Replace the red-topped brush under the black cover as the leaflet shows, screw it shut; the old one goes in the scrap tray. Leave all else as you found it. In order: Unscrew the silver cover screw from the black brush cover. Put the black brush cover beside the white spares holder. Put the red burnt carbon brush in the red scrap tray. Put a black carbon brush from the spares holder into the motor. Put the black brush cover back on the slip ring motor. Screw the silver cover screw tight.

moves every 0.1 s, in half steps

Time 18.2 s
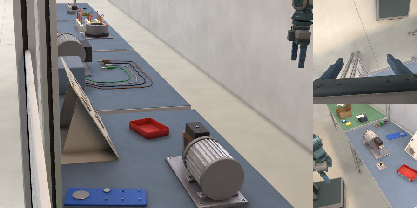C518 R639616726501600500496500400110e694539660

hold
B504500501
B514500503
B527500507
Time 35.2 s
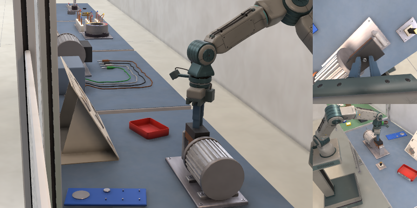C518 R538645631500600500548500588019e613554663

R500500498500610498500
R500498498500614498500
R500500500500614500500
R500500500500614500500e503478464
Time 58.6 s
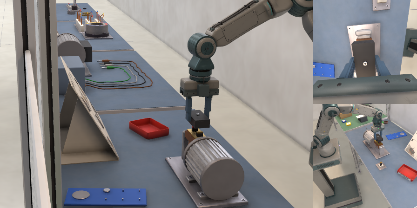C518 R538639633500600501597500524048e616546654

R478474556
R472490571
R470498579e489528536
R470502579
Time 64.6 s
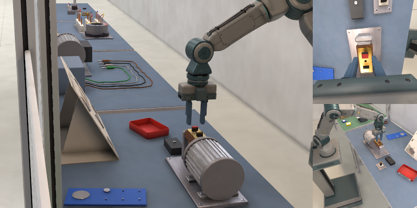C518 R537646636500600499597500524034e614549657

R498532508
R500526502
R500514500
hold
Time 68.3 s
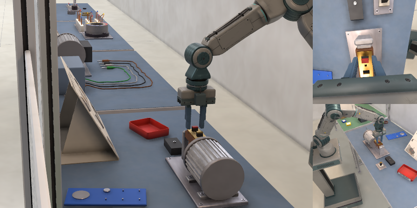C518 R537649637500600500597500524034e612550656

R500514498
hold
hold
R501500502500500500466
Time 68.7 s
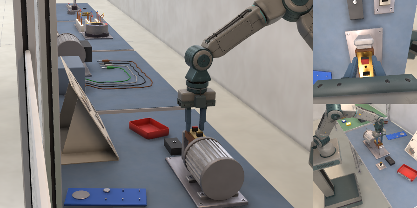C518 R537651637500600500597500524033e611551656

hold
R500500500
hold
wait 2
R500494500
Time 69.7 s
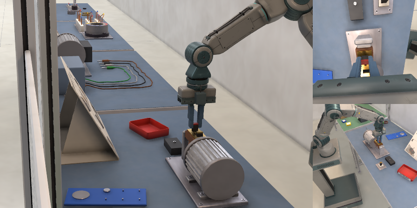C518 R537648637500600500597500524017e612550656

hold
hold
R500478500
R500454500
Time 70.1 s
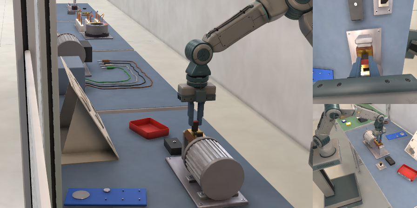C518 R537644637500600500597500524017e613549656

R500440500
R500438502
R494444515e516492502
R488456530
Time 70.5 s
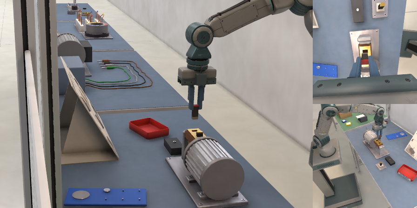C518 R536632639500600500597500524017e617545654

R480478549500502500500
R473496559
R471506567501504502500
R470510571503506505500
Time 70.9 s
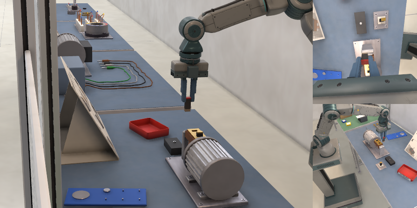C518 R530631652499600501598501522017e616549658

R470510571503508505500
R468510570503508505500
R468510572503508505500
R470510571503508505500
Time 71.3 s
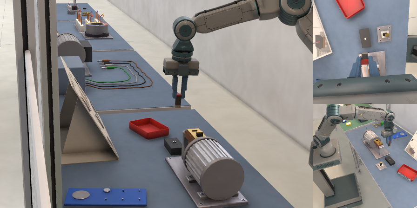C518 R524633668496600502599503516017e612554663

R471510569503508505500
R471508569503508505500
R470510571503510505500e482536524
R471512569502508507500
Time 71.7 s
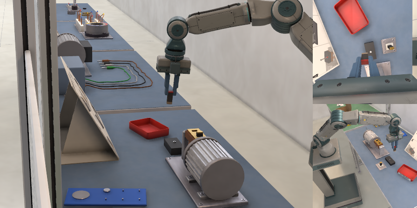C518 R518635683493600504599507509017e608562668

R471516567502508507500
R472520563503508505500
R473528559501508504500
R475534558501508504500
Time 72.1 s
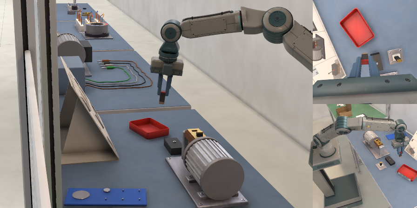C518 R512640697490599506599510504017e603571671

R478540554503508505500
R477546550503506505500
R479552544501504504500
R482556541501504502500
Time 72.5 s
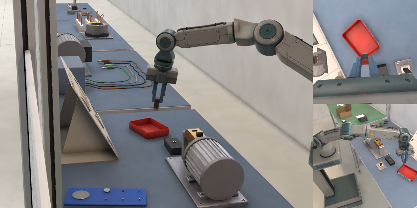C518 R507651707487599507599513500017e598582674

R485556533501504502500
R488552524
R494532515
hold
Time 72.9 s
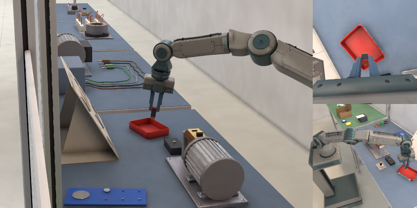C518 R505660712487599508599513498017e594591675

hold
hold
R497522495
R496544493
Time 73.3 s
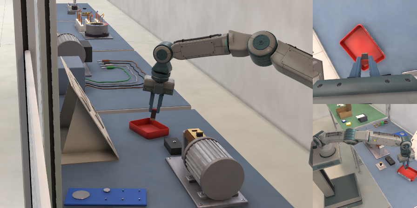C518 R505663711487599508599513499017e594591675

R496552493
R497546497
R500538500
R500528500
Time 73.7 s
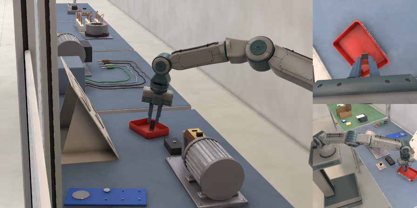C518 R504672711487599508599513499017e592596676

R502514500
hold
R500502500
hold
R500502500500500500527
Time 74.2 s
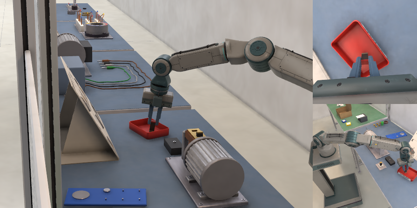C518 R504673711487599508599513498017e592596676

hold
hold
hold
hold
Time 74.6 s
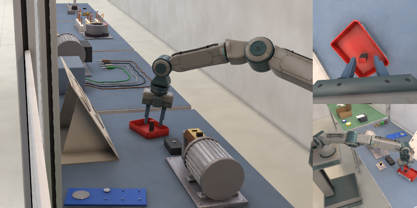C518 R504674711487599508599514498044e592596676

hold
R503472497
R507446496e514468503
R514436493e519460505
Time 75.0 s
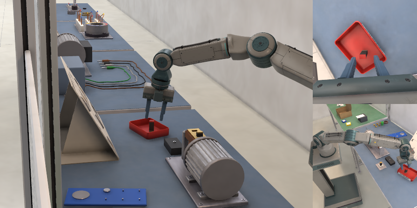C518 R506666710486599508599514498044e594593676

R519444488500496498500
R528454480499494496500
R538464472497494495490
R547480466497492495500
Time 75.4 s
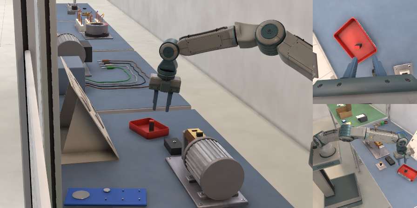C518 R512657705489599507599511502034e600582677

R553490462498488493500
R556496458498486491500
R560500457496486491500
R562500458496486493500
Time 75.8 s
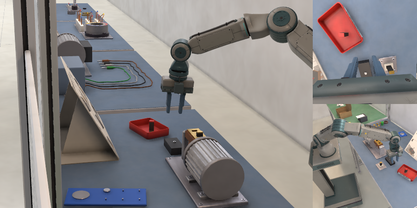C518 R525657696494600504599506513034e609571677

R560500457496486493500
R560500457496488493500e536466503
R560500457496488493500e537468501
R560500459498490493500e536468497
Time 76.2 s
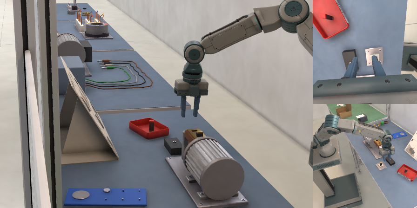C518 R538657687498600501598501522034e617563677

R558502459497492495500e533468492
R548512465e527474492
R540520473e517484496
R522516485
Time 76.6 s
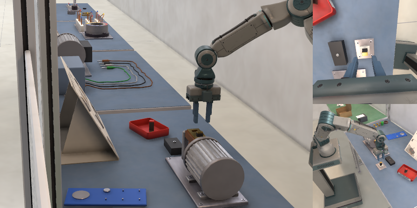C518 R548660680500600500597500524034e623557676

hold
hold
hold
R496522499
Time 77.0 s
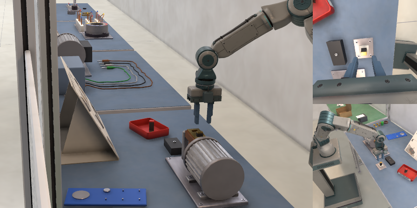C518 R548660680500600500597500524034e623557676

R494542499
R496548499
R498544500
R500536500
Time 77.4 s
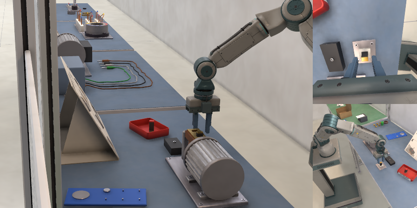C518 R547669679500600500597500524034e619561677

R500526500
R500512500
hold
hold
R500500500500498500466
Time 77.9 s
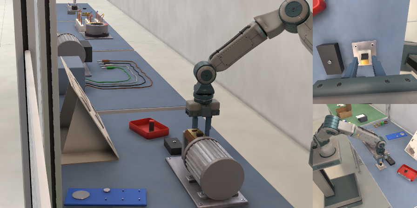C518 R547673679500600500597500524034e618563678

hold
hold
hold
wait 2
R500484500
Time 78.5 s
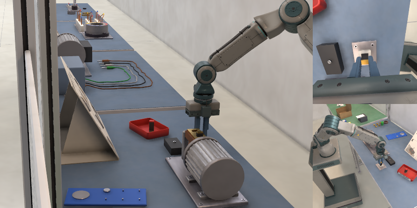C518 R547673679500600500597500525017e618563678

R500466500
R500450498
R500440500
R500436500
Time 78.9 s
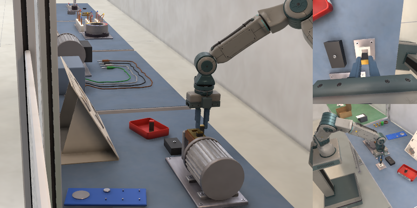C518 R547663679500600500597500525017e622558676

R500434500
R498434500
R500436500e519480488
R499438496e517482488
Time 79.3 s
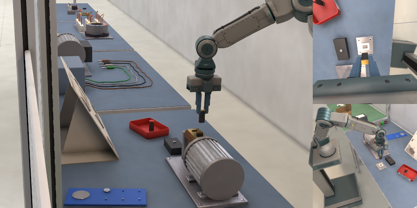C518 R547649679500600500597500525017e626553673

R499440489e514480485
R497444481
R495450472
R491460461
